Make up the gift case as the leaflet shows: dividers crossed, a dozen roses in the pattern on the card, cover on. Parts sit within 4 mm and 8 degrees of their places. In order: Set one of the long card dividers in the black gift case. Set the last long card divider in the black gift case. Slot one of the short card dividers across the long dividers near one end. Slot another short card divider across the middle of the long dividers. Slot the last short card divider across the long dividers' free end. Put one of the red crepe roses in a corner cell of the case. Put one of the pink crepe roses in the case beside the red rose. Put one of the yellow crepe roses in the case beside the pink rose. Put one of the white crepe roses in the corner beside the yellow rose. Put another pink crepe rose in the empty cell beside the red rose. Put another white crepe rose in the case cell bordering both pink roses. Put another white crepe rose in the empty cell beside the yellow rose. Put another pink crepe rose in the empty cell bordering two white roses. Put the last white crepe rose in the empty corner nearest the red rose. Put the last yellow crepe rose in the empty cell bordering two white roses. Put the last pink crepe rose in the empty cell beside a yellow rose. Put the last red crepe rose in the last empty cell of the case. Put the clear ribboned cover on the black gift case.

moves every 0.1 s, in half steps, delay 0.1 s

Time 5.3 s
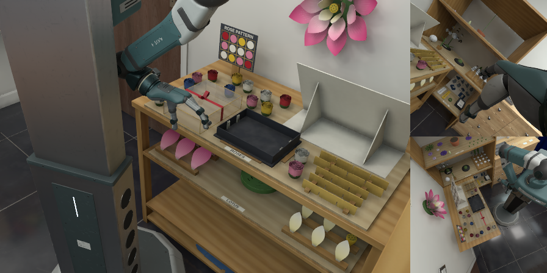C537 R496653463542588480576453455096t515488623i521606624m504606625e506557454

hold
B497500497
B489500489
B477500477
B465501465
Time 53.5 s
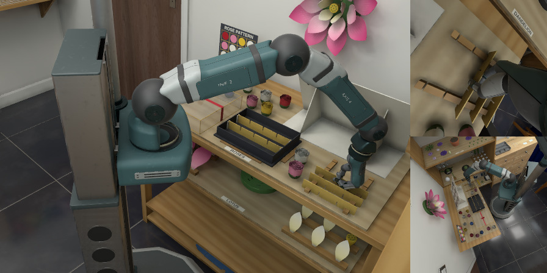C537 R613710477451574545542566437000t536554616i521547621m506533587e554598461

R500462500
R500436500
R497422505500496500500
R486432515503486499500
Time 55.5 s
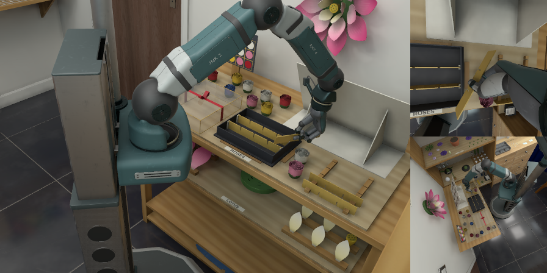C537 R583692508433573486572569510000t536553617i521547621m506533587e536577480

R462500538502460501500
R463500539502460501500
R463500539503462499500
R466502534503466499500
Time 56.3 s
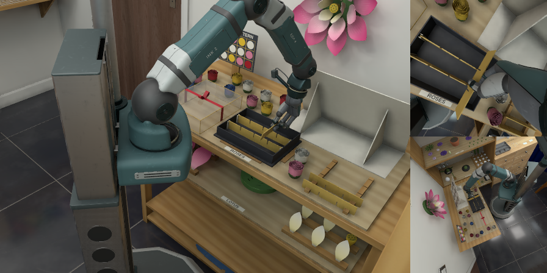C537 R569693521446573458557568546000t536553617i521547621m506533587e529576490

R501506498500500500500
hold
hold
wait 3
R497510501500502500500
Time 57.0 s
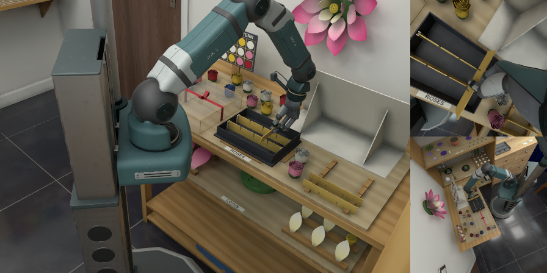C537 R569696521447573458557568546000t536553617i521547621m506533587e530577490

R496520502
R496526502501502498500
R498524503501502498500
R497524501
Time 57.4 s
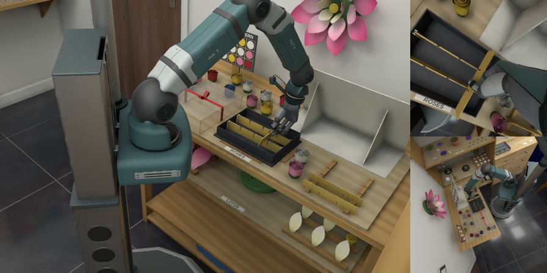C537 R569700521446574459558568546000t536553617i521547621m506533587e531578491

R500524500
R501520498
R501516498
R500514500
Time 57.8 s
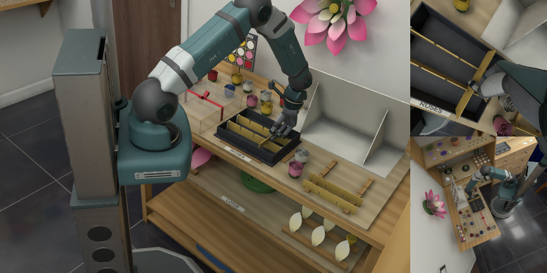C537 R569704522446574459558568545000t536553617i521547621m506533587e533581492

R499512502
hold
hold
Ri499500500m500502501
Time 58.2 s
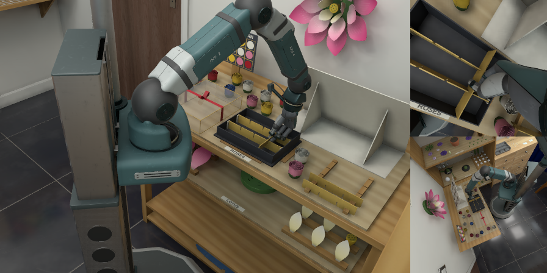C537 R569706522447574459558567545000t536553617i521547621m506532586e533582493

hold
Ri500501501m500503501
Rm499502502
hold
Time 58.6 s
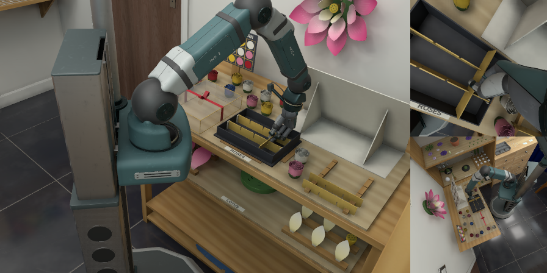C537 R568706522447574459559567545000t536554617i520547621m506533586e533582493

hold
Rt504496501m500500502
Rt504495502m501500502
Rt503494502
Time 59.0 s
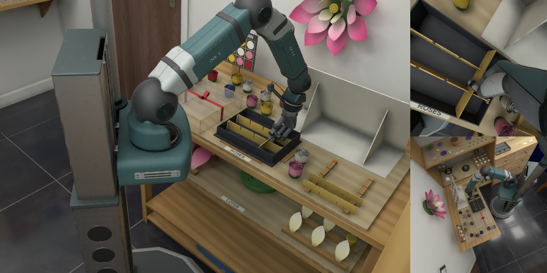C537 R568706522447574459559567545000t538552617i520548622m505533587e533582493

Rt503497501m501501502
Rt503501499m500502501
Rt504503498m500503501
Rt504503498m499503501
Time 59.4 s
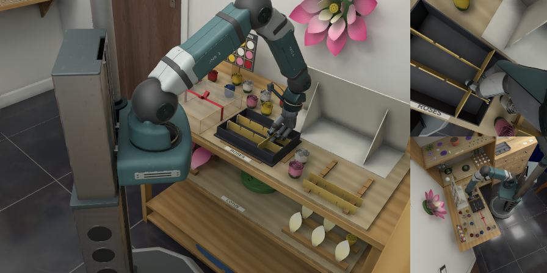C537 R568706522447574459558567546000t542549618i521548622m506532587e533582493

Rt504502498m499502501
Rt504501498
Rt504501498
Rt504501498
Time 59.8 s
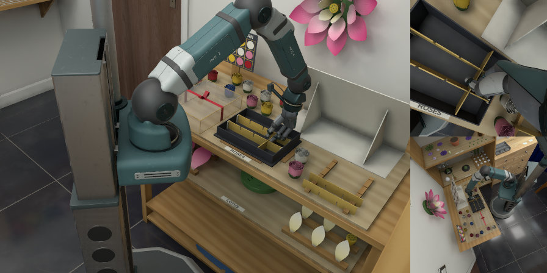C537 R568706522447574459559567545000t547552615i521548622m506533586e533582493

Rt504500499
Rt504500499
R503496499499500502500t503501499m500501501
R504488498
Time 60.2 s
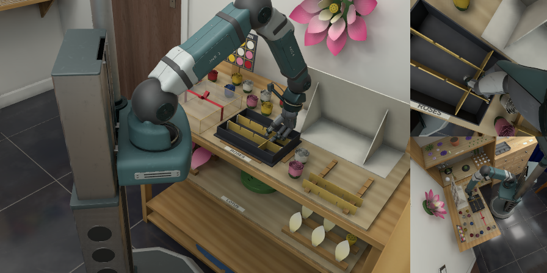C537 R568706522447574459559567545000t552552614i521548622m505534587e533582493

R504470498t501500499
R501454498t500499500
R499456497
R500468500
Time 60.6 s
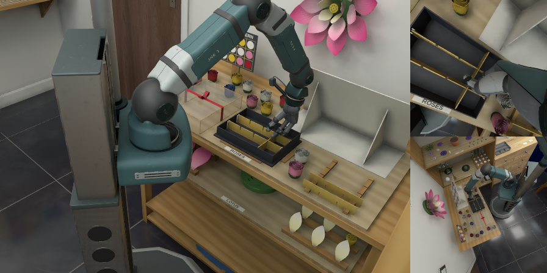C537 R569700521446574459558567545000t554552613i521548622m505534587e532579491

R500484500
hold
hold
hold
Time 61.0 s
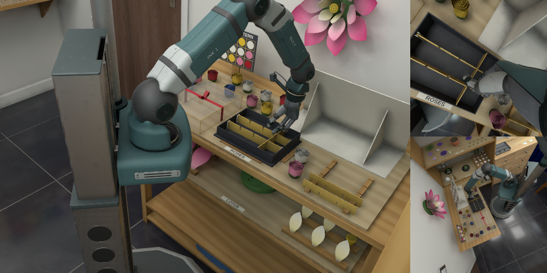C537 R569696521446574459558568545000t553552613i521548622m505534587e530577490

hold
hold
hold
R500486500t495498504
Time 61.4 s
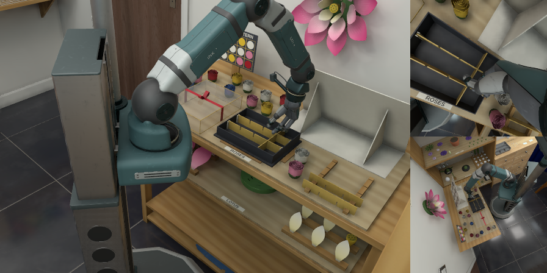C537 R569696521446574459558568545000t553552613i521548622m505534587e530577490

R504474498500502500500
R510472487500510500500
R517478475498520499500t498499501
R526488464497530501500
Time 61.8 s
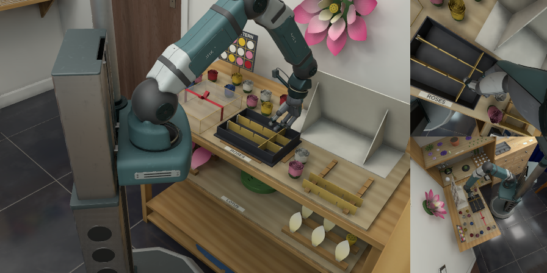C537 R570692520444574462560568542000t549549617i521548622m505534587e529574489

R532494458497536501500
R534498455497540501500
R533500452498540499500
R533500452498538499500
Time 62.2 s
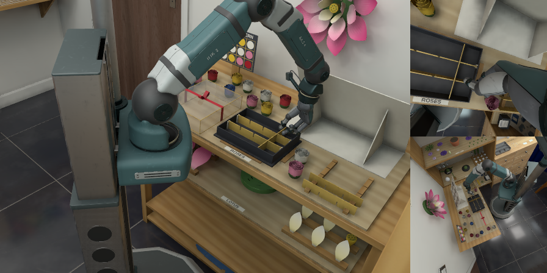C537 R575690512437573474568568526000t548549617i521548622m505534587e532574483

R532500454497538501500
R532500454497538501500
R533500452497540501500
R531500451498538499500
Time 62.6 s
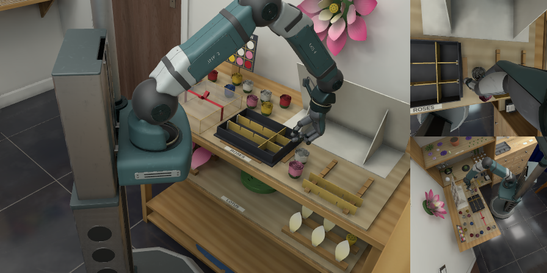C537 R583690502432573493573569502000t548549617i521548622m505534587e535574477

R532500454498538499500
R532500454497538501500
R533500452497538501500
R531500451497538501500
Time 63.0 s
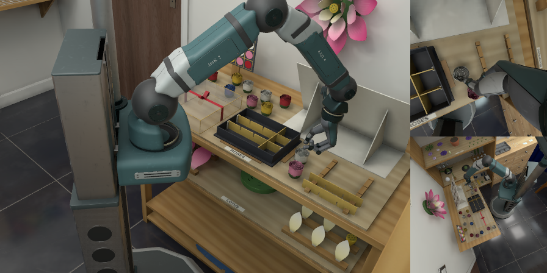C537 R590690492432573511570568480000t548549617i521548622m505534587e538575471

R531500451496540500500
R531500451496540500500
R531500451497538501500
R533502452497538501500
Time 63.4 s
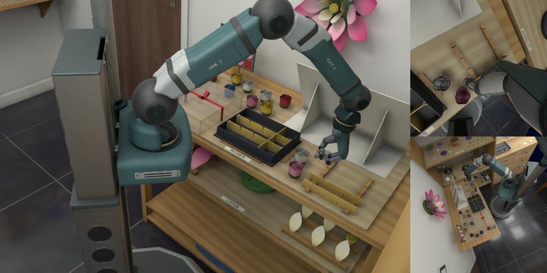C537 R596690483437573526562568461000t548549617i521548622m505534587e541577465

R533506452496538500500
R530512453496538500500
R528522456497534501500
R520528470497524501500
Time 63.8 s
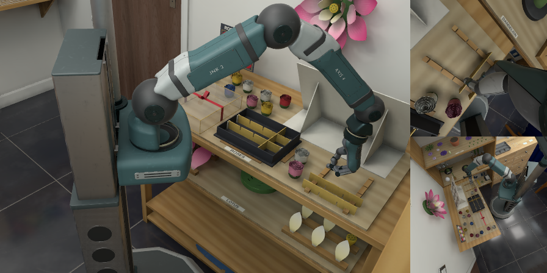C537 R604692472447574542547567442000t548549617i521548622m505534587e544580459

R512532484498512499500
R503520495500504500500
R500508500500502500500
hold
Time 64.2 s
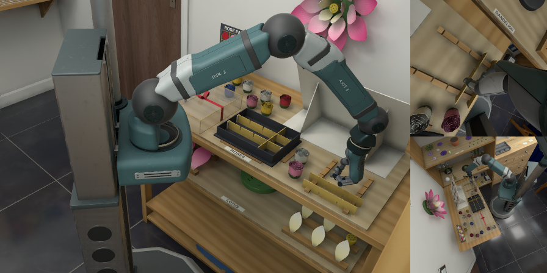C537 R606697469451574546542566438000t548549617i521548622m505534587e547584456

hold
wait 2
Rt496511494i500499499
Rm500499499
Rt497508496
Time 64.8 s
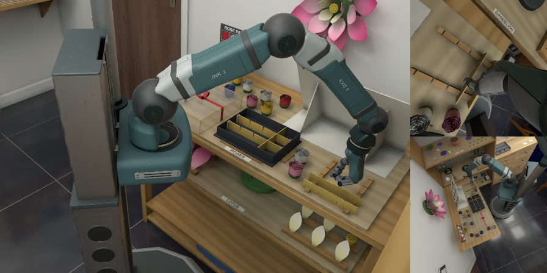C537 R606697469451574546542566438000t548549617i521548622m505534587e547584456

hold
hold
hold
hold
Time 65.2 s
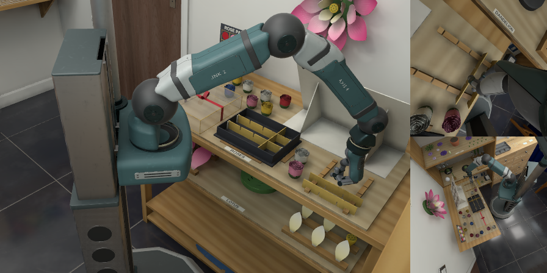C537 R606697469451574546542566438000t544559612i521547621m505534587e547584457

hold
Rt499500500
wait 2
R498514499
R498530496
R498544496
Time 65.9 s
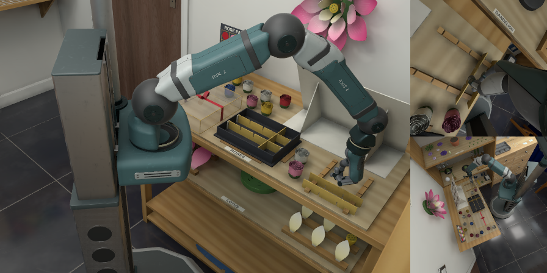C537 R606698469451574546542566438000t543559612i521547621m505533587e547585457

R497550498t500499500
R500544500500498500500
R503532502
R503516502
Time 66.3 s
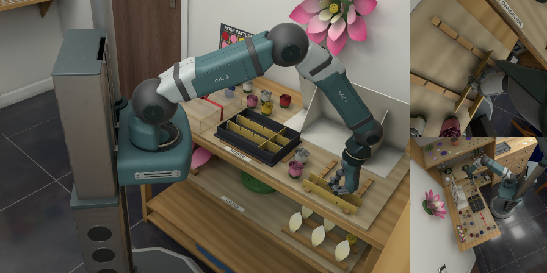C537 R605708469450574546542566438000t543559612i521547621m505533587e551590456

Rt500501500
hold
hold
Rt500499500
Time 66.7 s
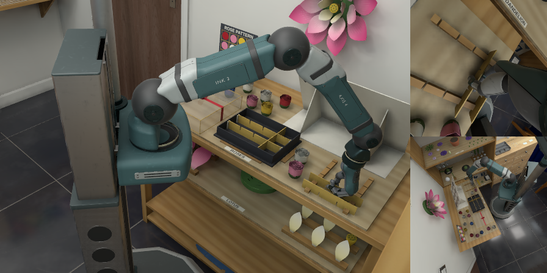C537 R606710469450574545542566438000t543559612i521547621m505533587e551592457

Rt493499502
hold
Rt493500501
Rt493498502
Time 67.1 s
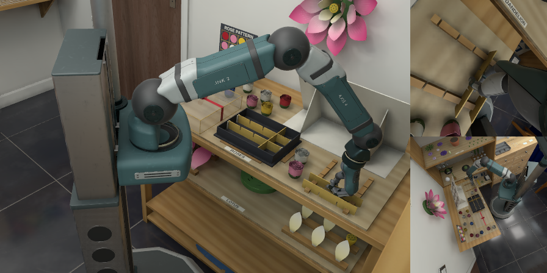C537 R606710469450574546542566438000t539558613i520547621m505533587e551592457

Rt493497502
Rt493497502i501501501
Rt493497502
hold
hold
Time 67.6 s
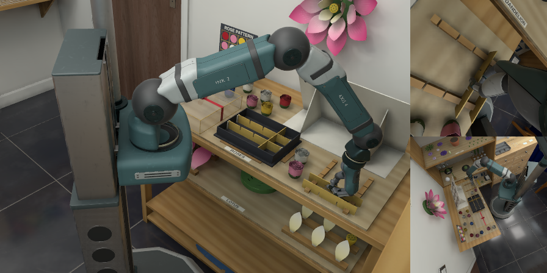C537 R606710469450574546542566438000t537557613i521547621m505533587e551592457

hold
R499482502
R499462502
R499436502
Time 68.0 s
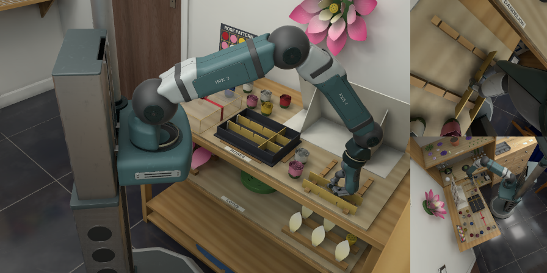C537 R606709469450574546542566438000t537557614i521547621m505533587e551591457

R497422505500496500500
R485430521501486498500
R469454540503474499500
R461476554502466501500
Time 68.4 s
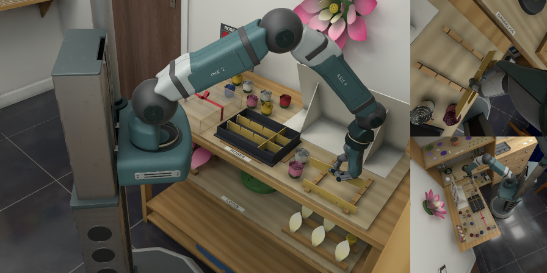C537 R604694472449574543547566441000t537556614i521547621m505533587e546582457

R458492559503462502500
R456500560504460500500
R455500561503460499500
R456498560503460499500
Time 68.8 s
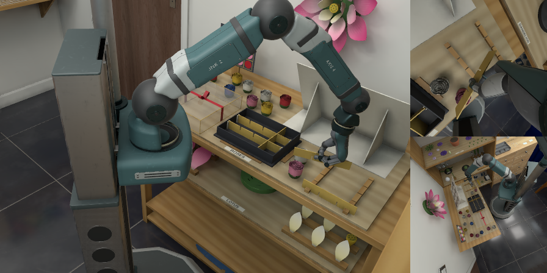C537 R594692484438573529561567458000t537556614i521547621m505533587e541577464

R457498558503460502500
R458500556503460502500
R458500556503460499500
R459500557503460499500
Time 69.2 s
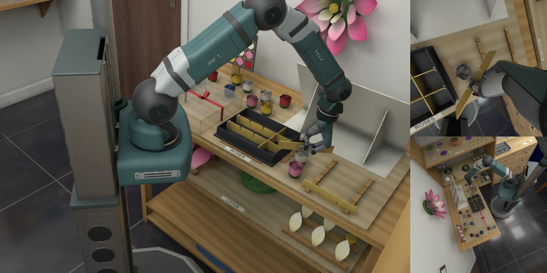C537 R586692495433573513569568476000t537556614i521547621m505533587e537574471

R458500556502460501500
R458500556502460501500
R458498556503462499500
R458498556503462499500
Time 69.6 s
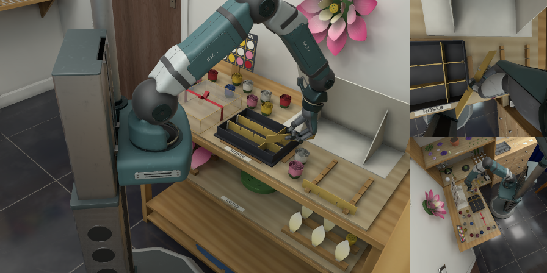C537 R577692506431572495573569498000t537556614i521547621m505533587e533573479

R459500555502460501500
R460500553502460501500
R457500554502460501500
R457500554502460501500
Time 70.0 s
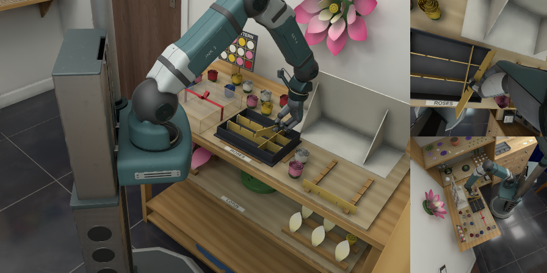C537 R567691519436573475569569523000t537556614i521547621m505533587e529572486

R460500553502462501500
R464504546502466501500
R469508537502472501500
R483516520502482501500
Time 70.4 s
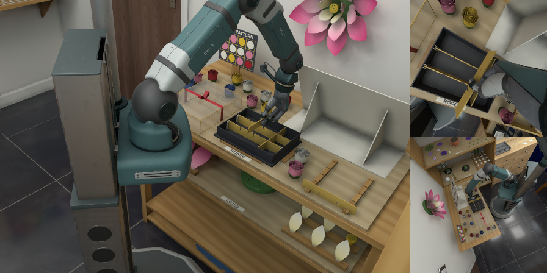C537 R559692529444572459559569541000t537556614i521547621m505533587e524573493

R496522507
R503516499
hold
hold
